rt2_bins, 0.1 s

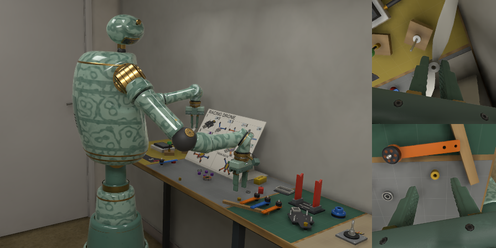R 489 -314 912, 0 1 -100, -86 -51 0, 49. L 516 433 1020, 1 0 -100, 94 -35 0, 17. Base. Camera -174 -1728 1483, 28 94 -20, 96 -28 3

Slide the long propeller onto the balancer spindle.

0 128 128 128 128 128 128 140 124 130 126 128 128 128 225 128 128 128
